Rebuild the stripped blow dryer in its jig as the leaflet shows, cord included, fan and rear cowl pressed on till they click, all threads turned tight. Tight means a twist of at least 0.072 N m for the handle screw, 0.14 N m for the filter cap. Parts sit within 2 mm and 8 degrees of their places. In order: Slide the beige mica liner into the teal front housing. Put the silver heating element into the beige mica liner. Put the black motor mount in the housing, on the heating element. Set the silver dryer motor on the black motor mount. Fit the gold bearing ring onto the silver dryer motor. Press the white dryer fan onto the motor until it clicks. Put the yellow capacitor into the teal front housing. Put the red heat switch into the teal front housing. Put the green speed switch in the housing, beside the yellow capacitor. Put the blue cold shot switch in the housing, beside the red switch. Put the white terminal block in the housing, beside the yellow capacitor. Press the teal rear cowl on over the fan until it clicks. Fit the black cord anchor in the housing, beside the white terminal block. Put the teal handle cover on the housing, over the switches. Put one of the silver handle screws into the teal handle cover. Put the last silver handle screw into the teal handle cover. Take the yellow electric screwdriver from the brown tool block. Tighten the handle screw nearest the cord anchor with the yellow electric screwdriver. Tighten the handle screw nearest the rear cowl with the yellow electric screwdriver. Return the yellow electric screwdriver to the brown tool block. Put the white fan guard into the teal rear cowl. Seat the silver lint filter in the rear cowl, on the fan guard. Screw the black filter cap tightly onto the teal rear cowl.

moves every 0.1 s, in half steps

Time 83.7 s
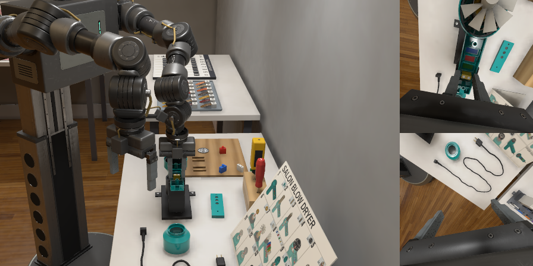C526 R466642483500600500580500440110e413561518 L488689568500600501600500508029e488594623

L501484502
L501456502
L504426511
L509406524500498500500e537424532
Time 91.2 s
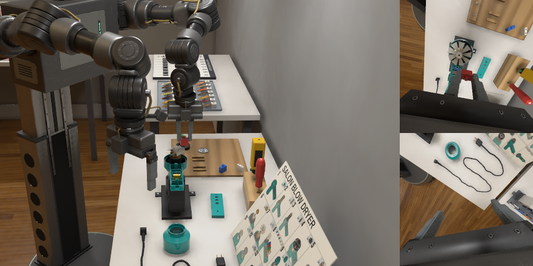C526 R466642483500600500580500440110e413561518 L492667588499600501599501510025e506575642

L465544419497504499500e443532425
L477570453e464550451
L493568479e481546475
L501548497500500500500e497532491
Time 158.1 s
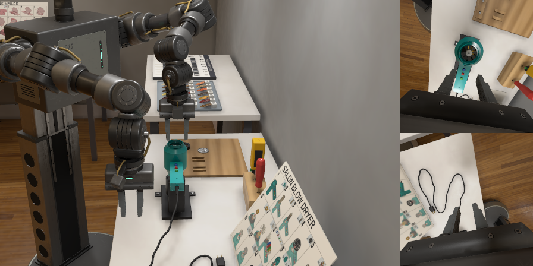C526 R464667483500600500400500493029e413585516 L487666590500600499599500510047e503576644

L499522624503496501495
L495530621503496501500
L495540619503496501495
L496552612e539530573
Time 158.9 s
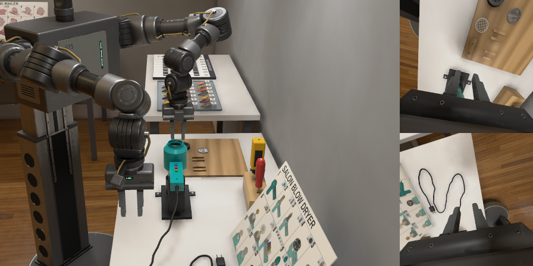C526 R465667483500600500400500493029e413585516 L486688630499600500599501514027e520589672

L500614540502498499496e512592509
L500608523e506586500
L500592513e503574501
L499562504e500552500
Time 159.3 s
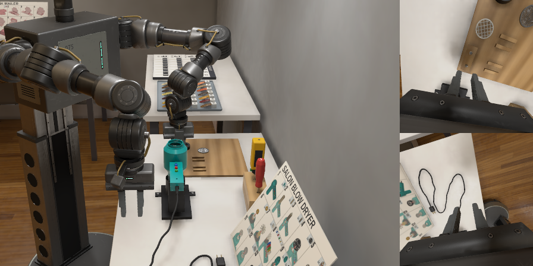C526 R465667483500600500400500493029e413585516 L486708635500600500599500515023e521606673

L498534501e499528498
L500512500
L500504500
L500502500
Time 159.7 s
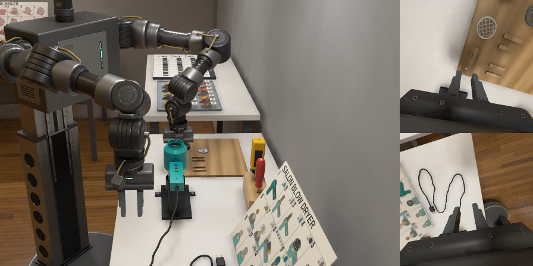C526 R465667483500600500400500493029e413585516 L486711635500600500599500515023e521610673

hold
L500500500
hold
hold
L499518503
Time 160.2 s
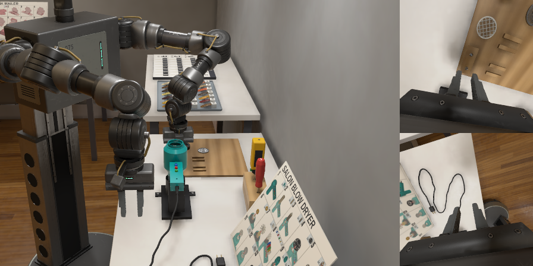C526 R465667483500600500400500493029e413585516 L486712635500600500599500515023e521610673

L498536507
L498546507
L499540504
L500528500
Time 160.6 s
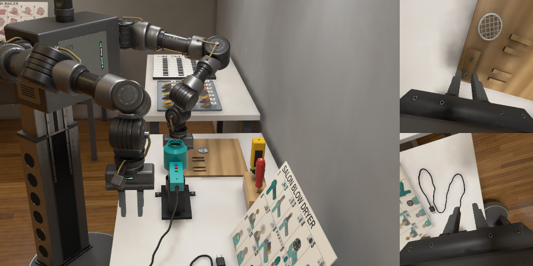C526 R465667483500600500400500493029e413585516 L486720636500600500599500515023e521616674

L499514498
hold
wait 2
L500500500500500500477
hold
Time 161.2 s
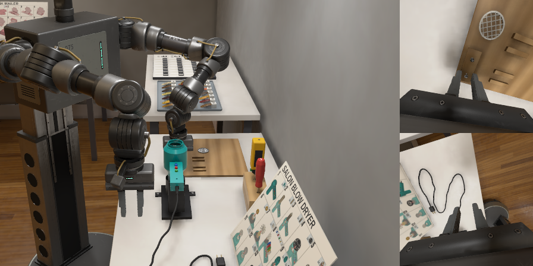C526 R465667483500600500400500493029e413585516 L486721636500600500599500515023e520618674

hold
hold
hold
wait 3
L501488502
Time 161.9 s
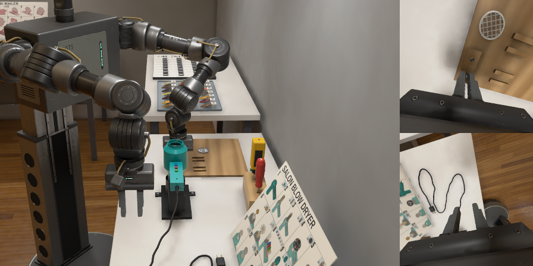C526 R465667483500600500400500493029e413585516 L486721636500600500599500515007e520618673

L501474502
L500448500
L497426499e506436500
Re500498500 L500402494e504416499
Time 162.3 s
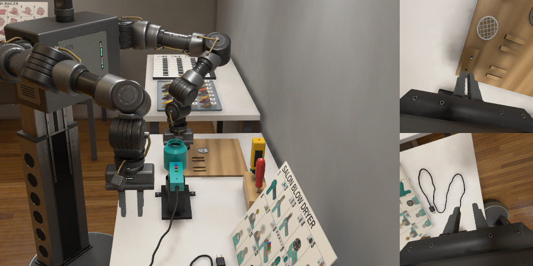C526 R465667483500600500400500493029e413586516 L486712636500600500599500515007e521611674

L500388489e499404498
L500384483e496404499
L500386477e490404497
L501388463e484406491
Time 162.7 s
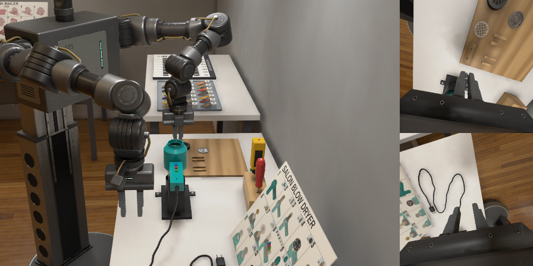C526 R464667483500600500400500493029e413585516 L486690632500600500599500515007e520592674

L501394451500502500500e475412479
L502404431
L501420416500504500500
L503440399
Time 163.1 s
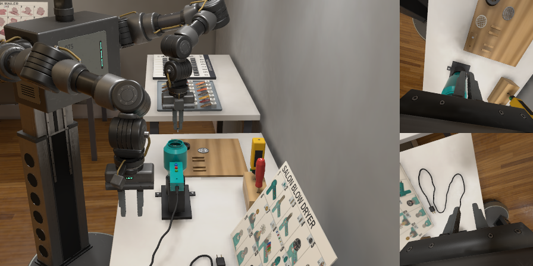C526 R464667483500600500400500493029e413585516 L486671620500600500599500514007e515577668

L502464390500504500500
L503486386
L504502383500504500500
L503512382e449512406
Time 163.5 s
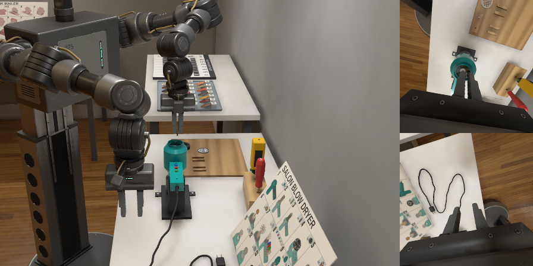C526 R465667483500600500400500493029e413585516 L487666598499600501599501511007e508576652

L503516382e442516406
L505518381497504499500e435524404
L504520383e427528405
L505528385499504498500
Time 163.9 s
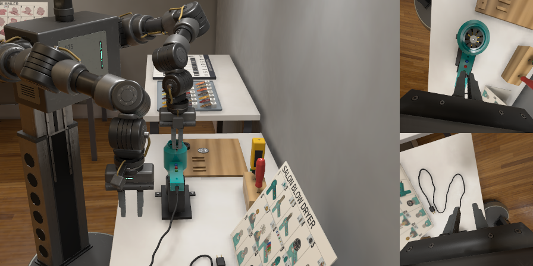C526 R465667483500600500400500493029e413585516 L488669575499600501600501509007e495580633

L504536394
L504548428
L502552465
L504540492
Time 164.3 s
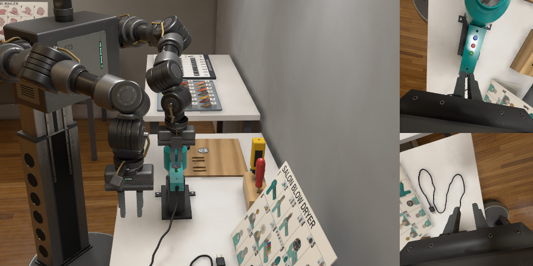C526 R464667483500600500400500493029e413585516 L488677560500600501600500508007e482589619

L504522501
L503508503
hold
hold
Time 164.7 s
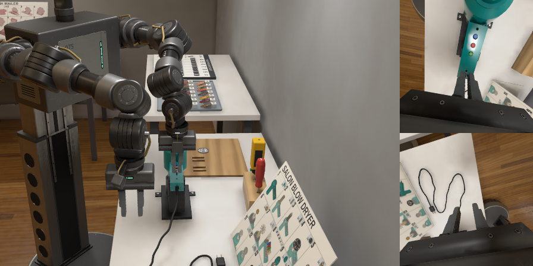C526 R465667483500600500400500493029e413585516 L488680560500600500600500508007e482591619

hold
hold
hold
L500500500
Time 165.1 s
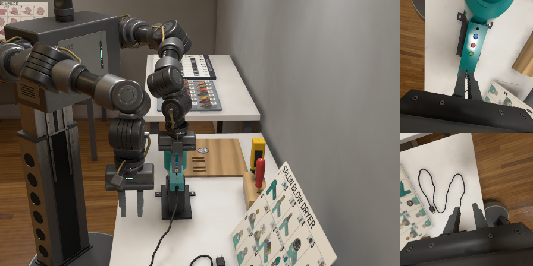C526 R465667483500600500400500493029e413585516 L488680560500600500600500508007e482591619

L500502500
L500510500
L501518502
L503518501
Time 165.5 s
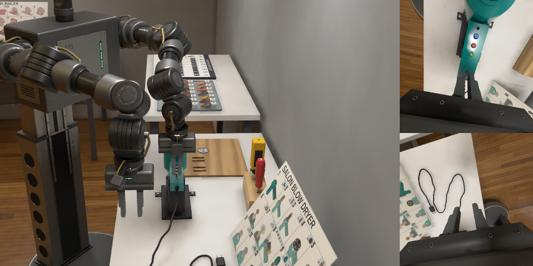C526 R464667483500600500400500493029e413585516 L488683560500600501600500508007e482593619

L503512501
L500506500
hold
hold
hold
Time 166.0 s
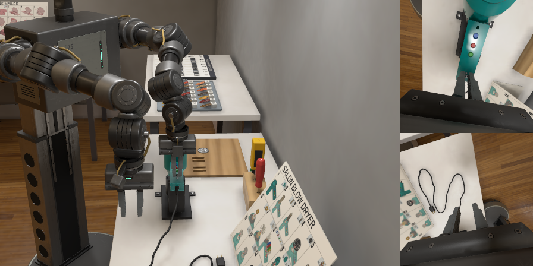C526 R464667483500600500400500493029e413585516 L489684560500600500600500508007e482594619

L497504499
hold
L499506498498502501500
L500508500
hold
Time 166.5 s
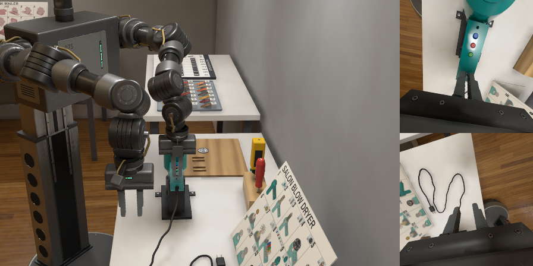C526 R464667483500600500400500493029e413585516 L489684560500600500600500508007e482594619

L498508501
L498510501
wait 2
L498500501
L498492501
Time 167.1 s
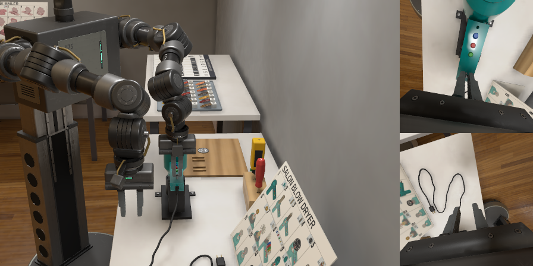C526 R464667483500600500400500493029e413585516 L489684560500600499600500507007e483594619

L500484500
L500480500
hold
L499494503
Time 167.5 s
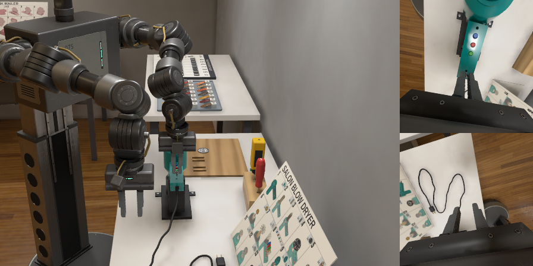C526 R464667483500600500400500493029e413585516 L488681560500600500600500507007e483592619

hold
hold
hold
hold
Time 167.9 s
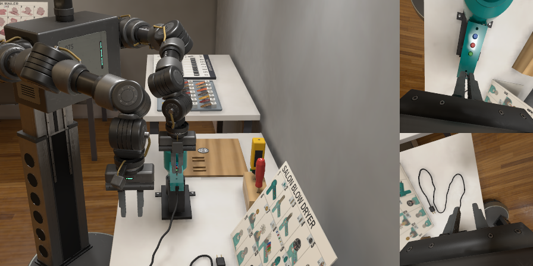C526 R465667483500600500400500493029e413585516 L489681560500600500600500507007e483592619

L499508498
L499516498
L499518498502500499500
L502512499
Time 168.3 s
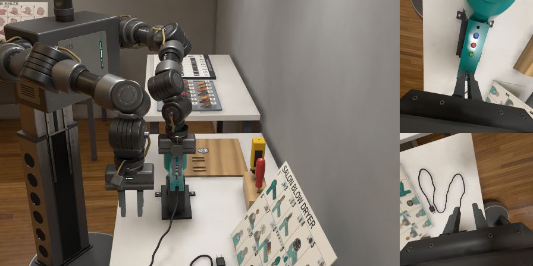C526 R465667483500600500400500493029e413585516 L489683560500600500600500508007e482593619

hold
L499502503
L496502501
hold
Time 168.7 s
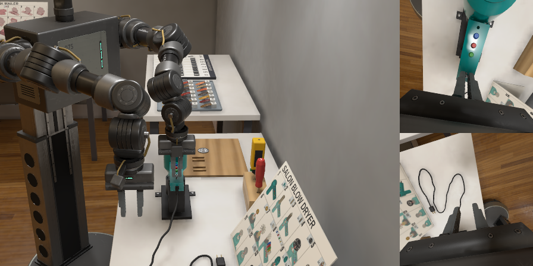C526 R465667483500600500400500493029e413585516 L488684560500600500600500507007e482594618

L499500498
L501500497
L502502499
L501504502
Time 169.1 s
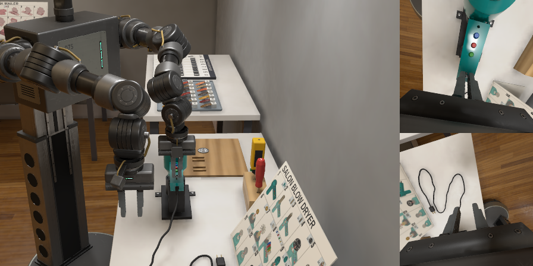C526 R464667483500600500400500493029e413585516 L488684559500600501600500507007e481594618

hold
L499502503
hold
L500504500
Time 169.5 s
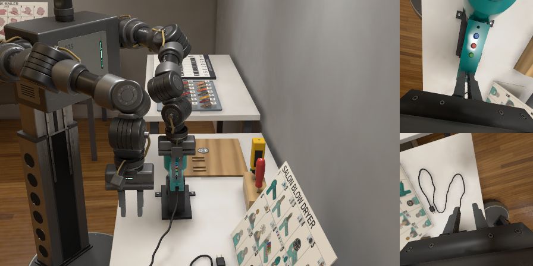C526 R465667483500600500400500493029e413585516 L488684560500600500600500507007e482594618

L500504500
hold
hold
L500494500
L500484500
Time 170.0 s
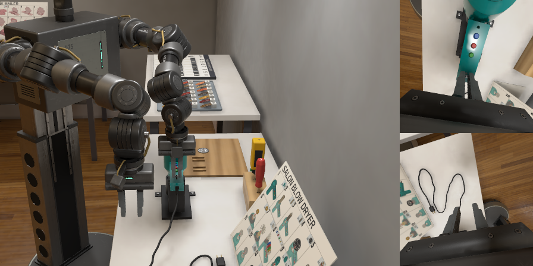C526 R464667483500600500400500493029e413585516 L488684560500600500600500507007e482594618

L500478500
L500480500
L501488502
L500494500
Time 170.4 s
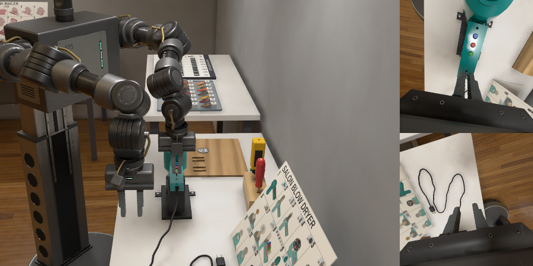C526 R464667483500600500400500493029e413585516 L488681560500600500600500507007e482592619

hold
hold
hold
L501508502
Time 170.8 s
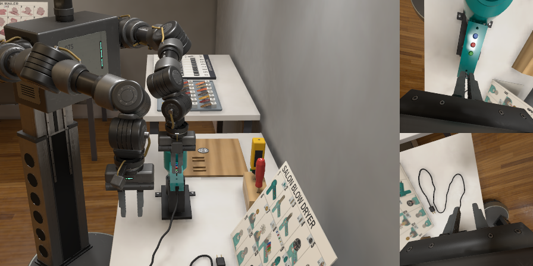C526 R465667483500600500400500493029e413585516 L488681559500600500600500507007e481592618

L500518500
L500520500
L500514500
L501506502
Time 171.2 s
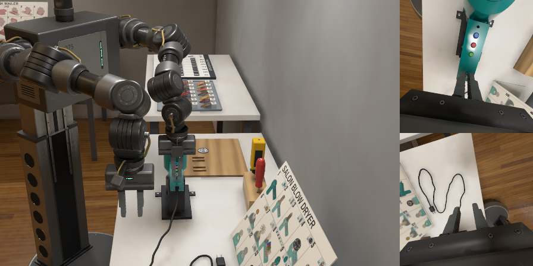C526 R465667483500600500400500493029e413585516 L489684559500600501600500507007e481594618

L499502503
hold
L497500499
L499500498
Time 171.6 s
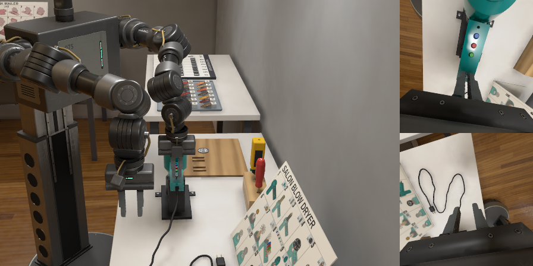C526 R465667483500600500400500493029e413585516 L488684559500600500600500508007e482594618

hold
L502502499
L503504501
L501504502
